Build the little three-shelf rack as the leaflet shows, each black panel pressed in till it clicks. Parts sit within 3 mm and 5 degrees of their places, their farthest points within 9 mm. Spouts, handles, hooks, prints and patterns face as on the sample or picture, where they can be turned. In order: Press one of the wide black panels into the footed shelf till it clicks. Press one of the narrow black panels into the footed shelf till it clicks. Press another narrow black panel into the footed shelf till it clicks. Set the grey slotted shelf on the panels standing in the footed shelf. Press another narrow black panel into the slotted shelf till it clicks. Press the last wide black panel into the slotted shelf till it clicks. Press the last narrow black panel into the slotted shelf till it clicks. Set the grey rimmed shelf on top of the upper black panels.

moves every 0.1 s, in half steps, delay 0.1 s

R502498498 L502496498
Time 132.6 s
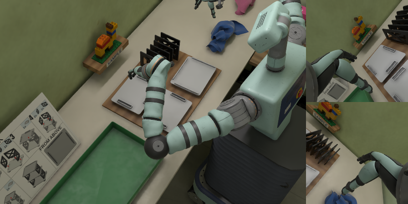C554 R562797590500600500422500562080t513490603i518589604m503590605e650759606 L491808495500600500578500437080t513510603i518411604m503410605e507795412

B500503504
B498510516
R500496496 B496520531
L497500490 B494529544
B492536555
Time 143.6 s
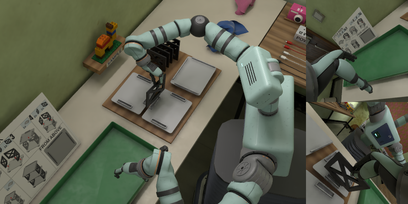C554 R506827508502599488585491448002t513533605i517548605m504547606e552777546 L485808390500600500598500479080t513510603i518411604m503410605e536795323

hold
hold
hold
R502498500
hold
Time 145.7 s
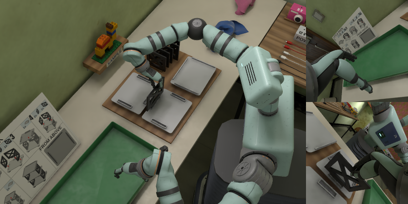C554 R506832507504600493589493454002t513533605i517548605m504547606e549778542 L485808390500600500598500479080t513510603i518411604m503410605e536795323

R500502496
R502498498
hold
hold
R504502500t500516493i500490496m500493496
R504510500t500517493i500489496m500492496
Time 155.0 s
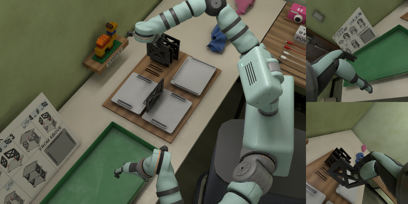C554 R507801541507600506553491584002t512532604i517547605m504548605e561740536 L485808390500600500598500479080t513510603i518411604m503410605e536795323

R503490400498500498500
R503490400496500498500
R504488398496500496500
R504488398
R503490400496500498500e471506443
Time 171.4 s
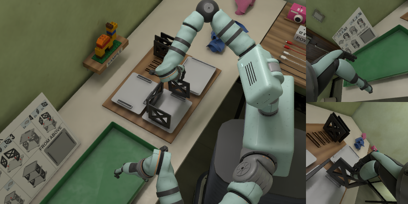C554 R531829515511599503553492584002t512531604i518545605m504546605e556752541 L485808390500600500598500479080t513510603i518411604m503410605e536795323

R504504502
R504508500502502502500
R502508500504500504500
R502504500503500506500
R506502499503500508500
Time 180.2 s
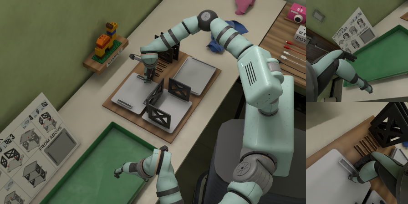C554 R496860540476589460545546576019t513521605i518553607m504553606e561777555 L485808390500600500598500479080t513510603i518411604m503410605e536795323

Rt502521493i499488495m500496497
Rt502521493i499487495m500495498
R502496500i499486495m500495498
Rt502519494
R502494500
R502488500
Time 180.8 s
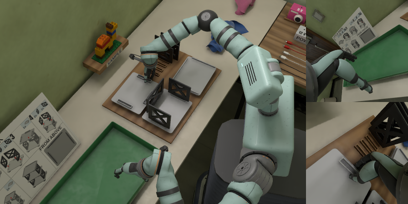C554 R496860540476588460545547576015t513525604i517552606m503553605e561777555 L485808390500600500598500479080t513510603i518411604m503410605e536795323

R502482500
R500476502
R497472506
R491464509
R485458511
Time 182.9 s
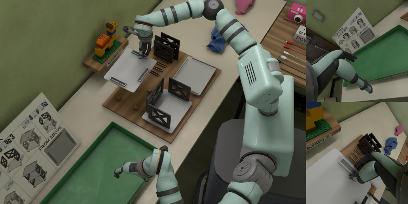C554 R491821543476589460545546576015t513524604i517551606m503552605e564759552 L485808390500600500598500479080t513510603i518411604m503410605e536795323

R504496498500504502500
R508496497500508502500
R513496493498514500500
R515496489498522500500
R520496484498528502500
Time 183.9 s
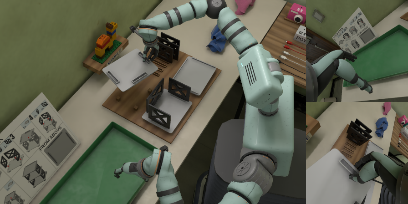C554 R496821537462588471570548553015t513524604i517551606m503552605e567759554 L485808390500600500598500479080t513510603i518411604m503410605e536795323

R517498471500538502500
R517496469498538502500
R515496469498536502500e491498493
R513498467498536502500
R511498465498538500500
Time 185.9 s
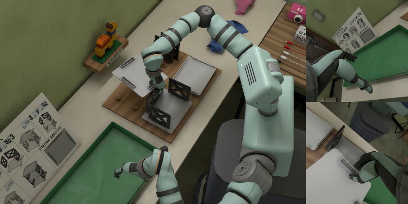C554 R503823500466587535560549436015t513524604i517551606m503552605e555764546 L485808390500600500598500479080t513510603i518411604m503410605e536795323

R501498468500538502500
R501500468500538502500
R503500470502538502500
R503498472502536500500
R502498474500536500500
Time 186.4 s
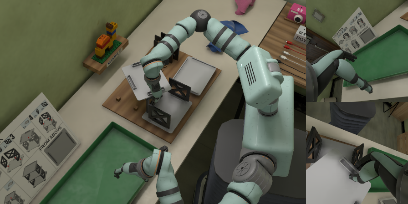C554 R503824491481587546532550420015t513524604i517551606m503552605e551766542 L485808390500600500598500479080t513510603i518411604m503410605e536795323

R502500474500538502500
R504500476502538502500
R504500478502538500500
R504500480502538500500
R506498482502538500500
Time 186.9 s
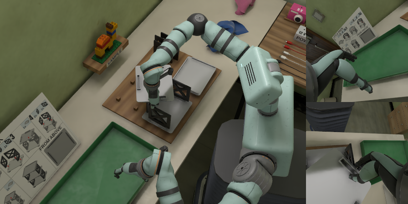C554 R504824484499586551501551414015t513524604i517551606m503552605e548768538 L485808390500600500598500479080t513510603i518411604m503410605e536795323

R507498485502536500500
R509500487502536500500t501520493
R509500489502538500500
R509500491502536500500
R509500493500530500500
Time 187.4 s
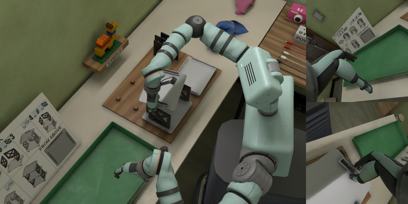C554 R506825480517586549471552420015t513524604i517551606m503553605e546769536 L485808390500600500598500479080t513510603i518411604m503410605e536795323

R508498497500524500500
R508498499502516500500
R506498501502508500500
R504496500500504500500
R502496500
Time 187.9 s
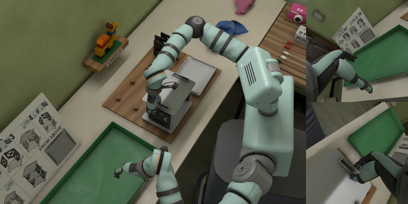C554 R508826478526585545455552427015t512525604i517551606m503553605e546770537 L485808390500600500598500479080t513510603i518411604m503410605e536795323

hold
hold
hold
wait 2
R502498502
R502500502
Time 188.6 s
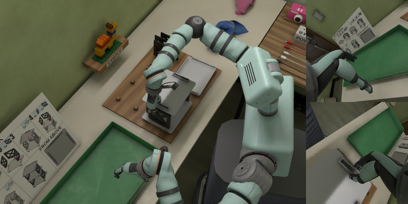C554 R507826478527586544455552427015t512525604i517551606m503553605e546770537 L485808390500600500598500479080t513510603i518411604m503410605e536795323

R502504502500502502500
R500508502
R500510502500502502500
R502510500
R504508500500500502500
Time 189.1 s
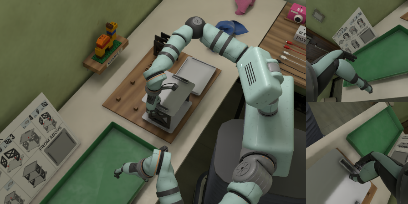C554 R507828479526586543453550428015t512525604i517551606m503553605e546771537 L485808390500600500598500479080t513510603i518411604m503410605e536795323

R502508500
R502508502
R504508502
R504506502
R504504504
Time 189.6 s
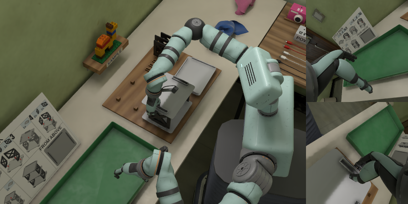C554 R507831478525587543453550427015t512525604i517552606m503553605e546773538 L485808389500600500598500479080t513510603i518411604m503410605e536795323

hold
hold
hold
R502496502t503519493
hold
R502498502
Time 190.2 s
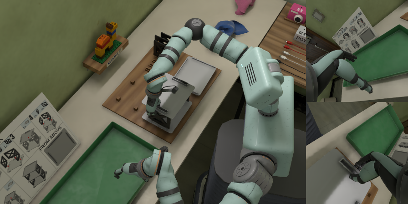C554 R507831478525587543453550427015t512525604i517551606m503553605e546773538 L485808390500600500598500479080t513510603i518411604m503410605e535795323

hold
R504496500
hold
hold
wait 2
R502498502500500500500t501510497i500493498m500497499
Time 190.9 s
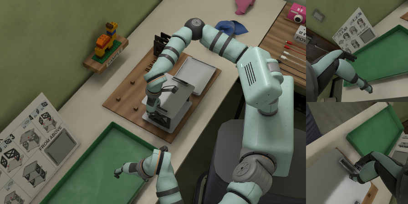C554 R507831478525587543453549427015t512525604i517552606m503553605e546773538 L485808390500600500598500479080t513510603i518411604m503410605e536795323

Rt501500500i500499500m500499500
Rt500499500i500501500m500501500
Rt500499500i500502500m500502500
Rt500499500i500502500m500503500
Rt500498500i500503500m500503500
Rt500494500i500508499m500506500
Ri500507499
Rt500497500i500504500
hold
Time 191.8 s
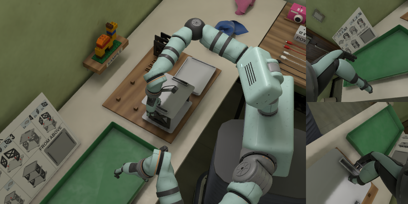C554 R507831478525587543453550427029t512518604i518560605m503559605e546773538 L485808390500600500598500479080t513510603i518411604m503410605e536795323

R502496500
R502494498t500501500
R501486494
R497476490
R495474489
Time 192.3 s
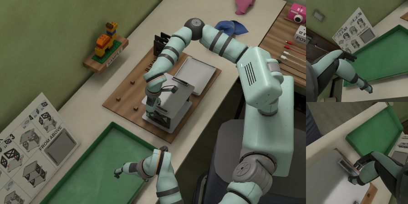C554 R506830477525587543453550427030t512518604i517561606m503561605e546773537 L485808390500600500598500479080t513510603i518411604m503410605e536795323

R497480492
R500486496
hold
hold
hold
R502490502t500505500i500494500m500495500
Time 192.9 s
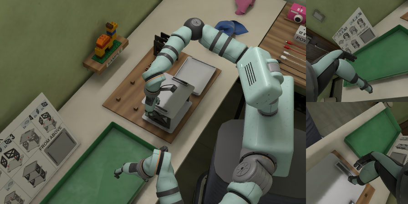C554 R505826475525587543453550427030t512518604i517561606m503561605e545771535 L485808390500600500598500479080t513510603i518411604m503410605e536795323

R502480504
R504472518498500502500i500494500m500495500
R507468535496500504500t500504500i500496500m500496500
R510476559491500505500t500502500i500497499m500499500
R512488582489500505500t501508498i500493498m500498499
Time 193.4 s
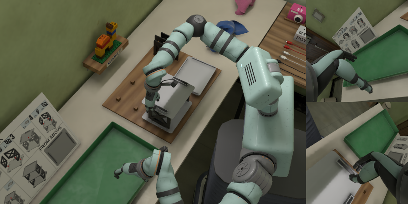C554 R505821479524588542452548427018t513523604i517554606m503555605e548768538 L484808389500600500598500479080t513510603i518411604m503410605e536795323

R513498594489500507500t501500500i500499500m501500500
R513502600487500507500t500505498i500497499m500498499
R513504600487500507500t499498501i500503501m500499501
R515504600489500507500t500503500i500499500m500499500
R515504598489500507500t501509497i500494498m500497499
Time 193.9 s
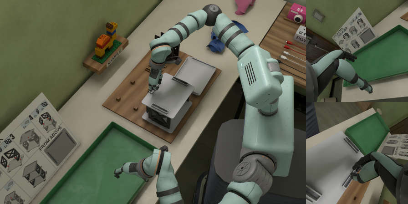C554 R508821504518593531449536422011t513528603i517550605m503553605e566771557 L485808390500600500598500479080t513510603i518411604m503410605e536795323

R513506598487500505500t500498500i500502500m500500501
R513506600487500505500t499495501m500501501
R513506600489500507500
R513504598489500507500t500497501
R513504598489500507500
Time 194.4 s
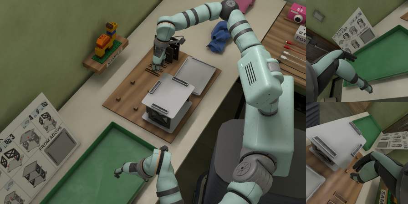C554 R511823532512597519447523418013t513527604i518552605m504553606e585773567 L485808390500600500598500479080t513510603i518411604m503410605e536795323

R513504598489500507500
R515506598489500507500
R515506598489498507500
R513506596489498507500
R512508589489500507500e490510501
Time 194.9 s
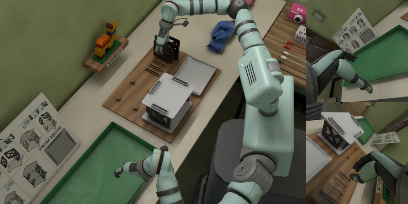C554 R514825559505600508447509416015t513525604i518553605m504553606e595774569 L485808390500600500598500479080t513510603i518411604m503410605e535795323

R511512579491500507500
R509518555494500503500
R507522533498500502500
R503516514
R502508502
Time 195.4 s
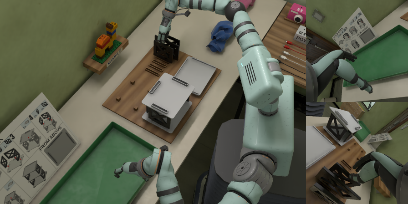C554 R516830578500600499447499415015t513525604i518553605m504553606e592778569 L485808390500600500598500479080t513510603i518411604m503410605e535795323

R502502498
R502498496500500500500
hold
R500498498
hold
R502496498
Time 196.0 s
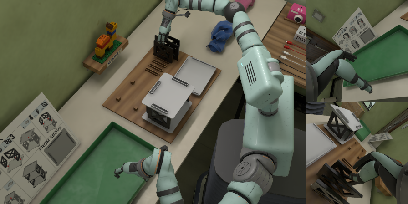C554 R516832578500600499447499415015t513525604i518553605m504553606e592779569 L485808390500600500598500479080t513510603i518411604m503410605e535795323

hold
hold
R502496496
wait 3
R502500496
R500506496
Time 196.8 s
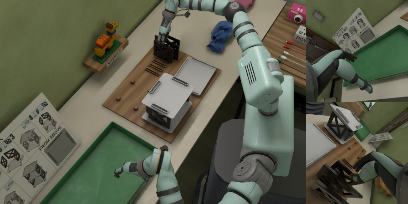C554 R516832578500600499447500415015t513525604i518553605m504553606e592779569 L485808390500600500598500479080t513510603i518411604m503410605e535795323

R500512496
R500516496
R502516498
R502514498
R502510498
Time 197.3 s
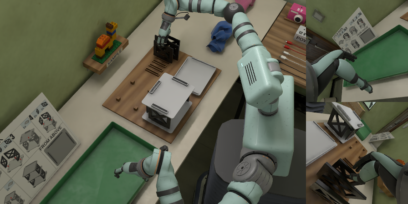C554 R516836578500600499447499415015t513525604i518553605m504553606e591781569 L485808390500600500598500479080t513510603i518411604m503410605e535795323

R502506498
hold
hold
hold
Rt500505500i500496500m500494499
hold
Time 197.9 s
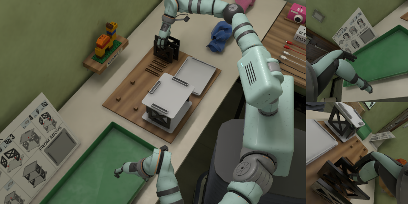C554 R516838578500600499447499415014t513526604i518553605m504553606e591782570 L485808390500600500598500479080t513510603i518411604m503410605e535795323

Ri500496500m500495500
Rt500504500i500496500m500496500
Rt500502500i500496500m500499500
Rt500499500i500496500m500501500
Rt500502500i500499500m500499500
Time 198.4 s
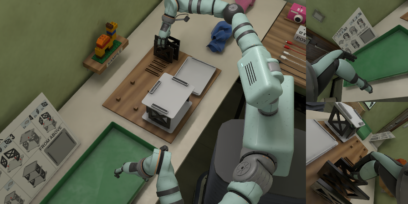C554 R516838578500600499447499415005t513530605i518547605m503547606e591782569 L485808390500600500598500479080t513510603i518411604m503410605e535795323

Rt501508498i500497499m500497499
Rt501513495i500494497m500495498
Rt501515494i499492496m500495497
R502496498t501513495
R502490498i499492497m500494498
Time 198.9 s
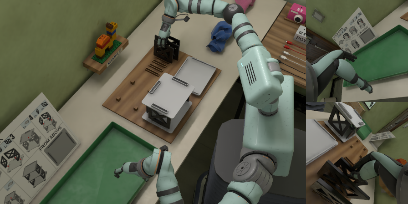C554 R516839578500600499447499415002t513531604i517546605m503546605e591782569 L485808390500600500598500479080t513510603i518411604m503410605e535795323

R502478498
R502460498
R502438498
R502418498
R502404496
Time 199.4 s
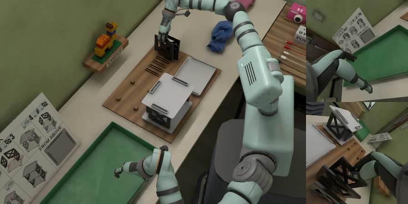C554 R516828578500600500447500415002t513531604i517547605m503546605e592778569 L485808390500600500598500479080t513510603i518411604m503410605e535795323

R503398494
R500406482
R499422464
R498444440498500498500
R496466415
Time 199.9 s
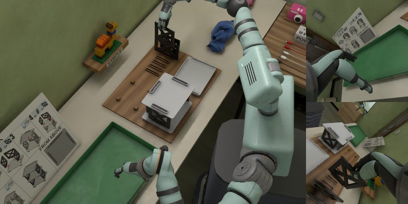C554 R516804572500600500446500416002t513531604i517547605m503546605e593770568 L485808390500600500598500479080t513510603i518411604m503410605e535795323

R493480401498500498500
R494486397496500498500
R494488393
R494488393498500498500e488492495
R492486393498500498500
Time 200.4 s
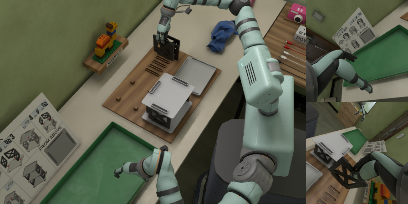C554 R514800545502600499446500416002t513531604i517547605m503546605e595768568 L485808390500600500598500479080t513510603i518411604m503410605e535795323

R492486391496500498500
R494486393496500498500
R494488393496498498500t500513495i500491496
R494488393496498498500
R494488395
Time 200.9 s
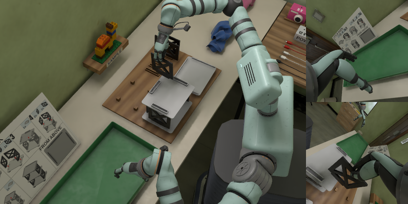C554 R511797515505600497447500415002t513531604i517546605m503546605e587767566 L485808390500600500598500479080t513510603i518411604m503410605e535795323

R492488395498500498500
R494488395496500498500
R495490399
R495494409498500498500
R497502429498500498500
